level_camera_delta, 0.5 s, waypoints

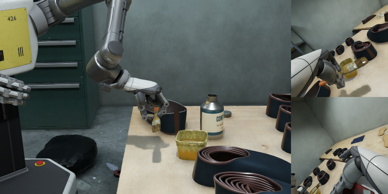R -335 346 1148, 88 35 31, 34 -3 -94, 104, tips 9 -10 133, 25 112 135, 7 113 135, -11 113 131. L 20 513 1325, 30 95 1, -95 30 -3, 0, tips 18 -38 122, 19 -60 123, 7 -48 68, -11 -46 61. Camera 644, -1 32 95, 100 3 0

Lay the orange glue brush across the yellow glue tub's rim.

R500500500500500500500 L595498499500535494501t500493497i501506497m500500500r500500500
